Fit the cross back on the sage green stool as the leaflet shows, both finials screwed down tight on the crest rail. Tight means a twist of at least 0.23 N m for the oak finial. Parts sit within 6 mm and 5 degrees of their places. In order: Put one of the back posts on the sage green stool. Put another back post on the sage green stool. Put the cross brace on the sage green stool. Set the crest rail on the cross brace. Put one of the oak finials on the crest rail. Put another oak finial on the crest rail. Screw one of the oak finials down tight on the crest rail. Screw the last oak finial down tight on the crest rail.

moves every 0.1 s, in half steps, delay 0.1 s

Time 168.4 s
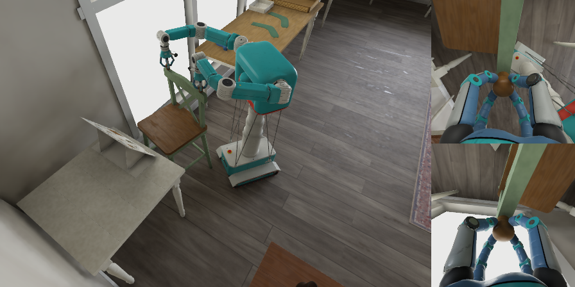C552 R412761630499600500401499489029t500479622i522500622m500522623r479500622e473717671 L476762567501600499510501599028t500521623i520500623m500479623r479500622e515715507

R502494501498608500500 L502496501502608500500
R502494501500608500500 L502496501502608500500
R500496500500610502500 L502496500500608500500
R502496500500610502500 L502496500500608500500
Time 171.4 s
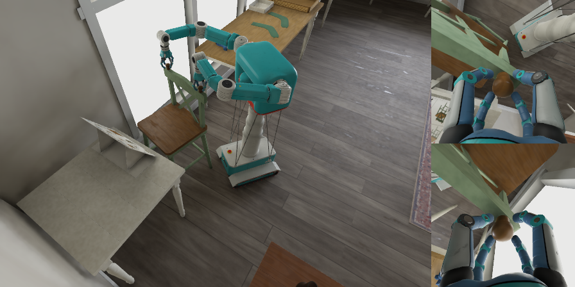C552 R412761631499600499415499553047t500470623i530500623m500530623r470500623e473716671 L476762567501600500569500572047t500530623i530500623m500470623r470500623e514716507

R502498500502400500500 L502498500500400500500
R502496500502400500500 L502498500500400500500
R502496501500398500500e500494500 L500498502500398500500
R500498502500398500500 L500496502500398500500
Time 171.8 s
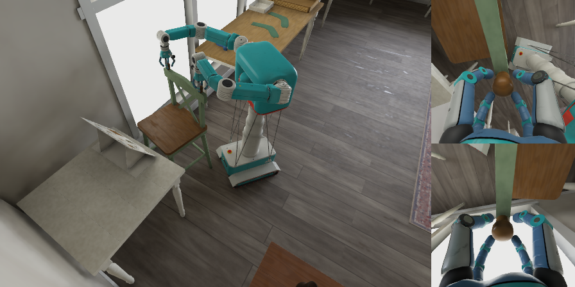C552 R413761631499600500402499478047t500470623i530500623m500530623r470500623e473717671 L475762567501600500499500600047t500530623i530500623m500470623r470500623e515715506

R502496501500398500500 L502496501500398498500
R502498500500398500500 L502496500500398498500
R502498500500398500500 L502498500498400500500
R502496501500398500500 L502498501498400500500
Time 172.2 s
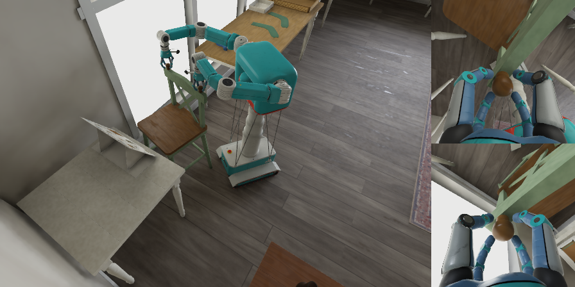C552 R412761631499600499446499416047t500470623i530500623m500530623r470500623e473717671 L475762567501600500430501571047t500530623i530500623m500470623r470500623e515714507

R502496501500398500500 L502498501500398500500
R502498500500398500500e500494498 L502496501500398500500
R502498500500398500500 L502496501500398500500
R500494502500400502500 L502498500500398500500
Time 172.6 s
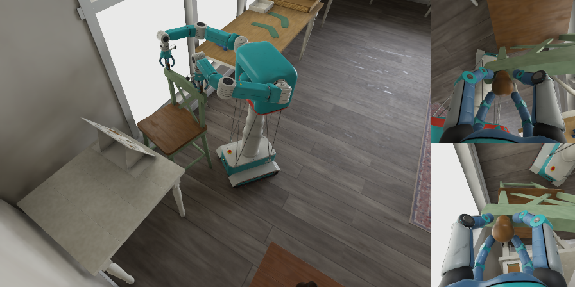C552 R412761631499600499521499402047t500470623i530500623m500530623r470500623e473717671 L476762567501600500400501501047t500530623i530500623m500470623r470500623e515713506

R502496501500400502500 L502498500500400498500e500500500
R502498500500398500500 L502496501500400498500
R502496500502398500500 L502496501498398500500
R502496500500398500500 L502498500498398500500
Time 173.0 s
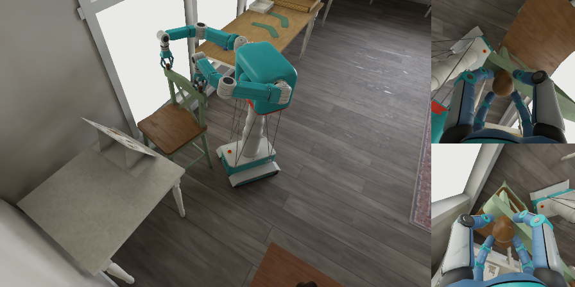C552 R412761631499600500583501444047t500470623i530500623m500530623r470500623e473718671 L476762567501600500428500431047t500530623i530500623m500470623r470500623e515712507

R502498501500398500500e503496503 L502498501500400500500
R500498502500398500500 L500496502500398500500e500500500
R502496500500398500500 L502496501500398500500
R502498500500406500500 L502500500500406498500
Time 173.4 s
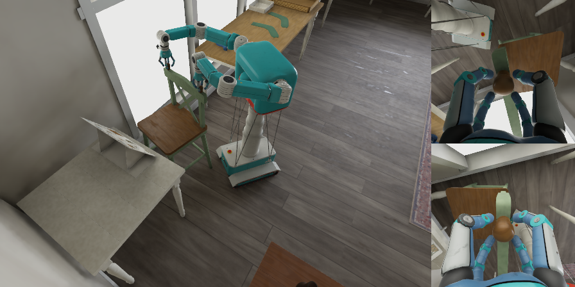C552 R413761631499600500598501519047t500470623i530500623m500530623r470500623e473718671 L476762567501600500497500400047t500530623i530500623m500470623r470500623e515711507

R502496501500442500500 L502496500500442500500
L502496501500480500500
R502496501500498502500
hold
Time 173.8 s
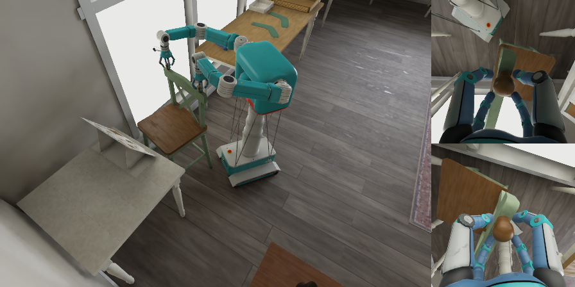C552 R413761631499600500590501543047t500470623i530500623m500530623r470500623e472718671 L476762567501600500523500403047t500530623i530500623m500470623r470500623e515710507

R500498500500500500500
hold
hold
R502496501t500503500i497500500m500496500r503500500 Lt500495500i495500500m500504500r504500500
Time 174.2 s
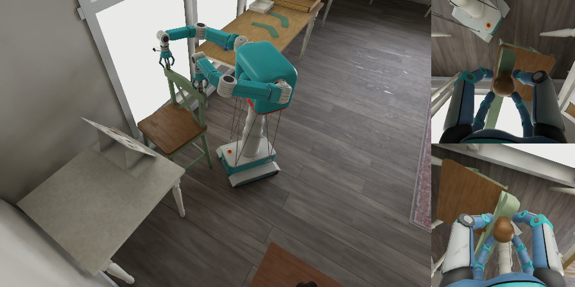C552 R412761631499600500590501544046t500470623i530500623m500530623r470500623e472718671 L476762567501600500523500403047t500530623i530500623m500470623r470500623e515710507

R502496501500502500500t500511500i489500500m500488500r511500500 L502498500500502500500t500488500i488500500m500512500r511500500
R502496501500506500500 L500498500500504500500t500488500i488500500m500512500r511500500
R502498501500514500500t500510500i489500500m500489500r511500500 L500498500500514500500t500496500i494500500m500507500r506500500
R502498501500550500500t500505497i491500496m500489495r509500496 L500498502500550502500t500493496i489500494m500511495r511500495
R502498501500588500500t500516490i476500486m500474484r524500485 L502500501500588502500t500482489i474500484m500526484r525500485
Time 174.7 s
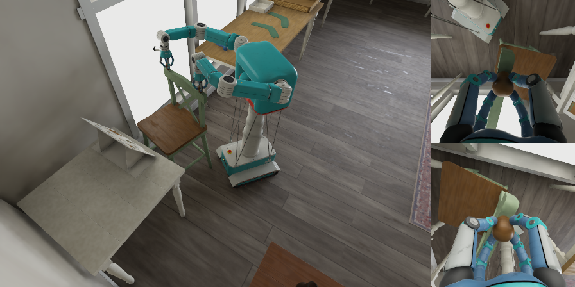C552 R413761631499600500594501534032t500478624i523500624m500523625r477500624e472718671 L475762567501600500513500401032t500523624i523500624m500477624r477500624e515711507

R502498501500604500500t500525482i465500474m500463471r536500473e500496500 L502498500500606500500t500473482i464500473m500535474r535500474
R502496500500608500500t500526483i465500474m500463472r536500473 L502496500500608500500m500535474
R502494500499608502500i466500475m500464473r535500475 L502496501500608502500t500474483i465500474r534500475
R502494500499608502500t500524485i466500476 L502496501500608502500
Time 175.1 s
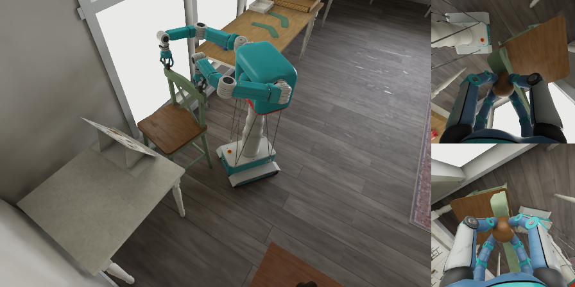C552 R413762631499600500594501467029t500479621i521500622m500522623r479500622e473718671 L475762567501600500447500415028t500521622i521500622m500479622r479500622e515712506

R502494501500608500500e502492500 L502496501500608500500
R502494500500610500500 L502496501500608500500
R502494500498608500500 L502496500500608502500
R502492501498608500500 L502496500500608502500
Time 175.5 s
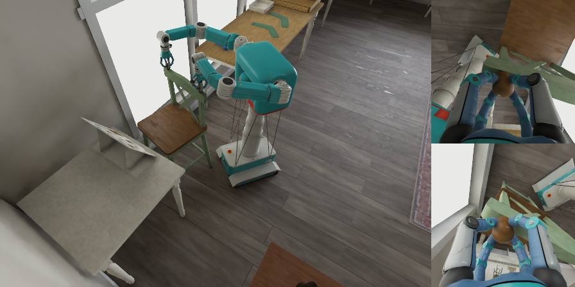C552 R412762631499600500529501404028t500479621i521500622m500521622r479500622e473718671 L475762567501600500400501492028t500521622i521500622m500479622r479500622e515714507

R502492501498610500500 L502496501500608500500
R502492500498610500500 L502496501502608500500
R502492500498608500500e500490498 L502496500502608501500
R502492500498608500500 L502496500500608502500
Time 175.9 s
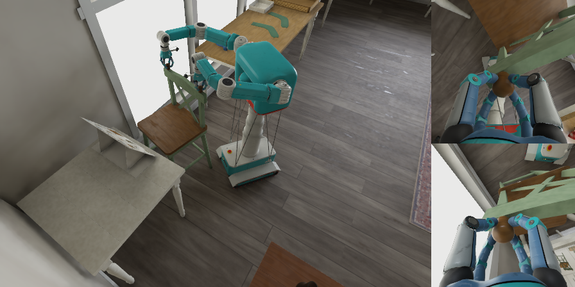C552 R412762631499600500458499409028t500479621i521500622m500521622r479500622e473718671 L475762567501600500420501560028t500521622i521500622m500479622r479500622e515715507

R502492501500608500500 L502496501500608500500
R502492501500608500500 L502496501500608500500
R502492500500610502500 L504496499502610501500
R502492500499608502500 L504494499502608501500
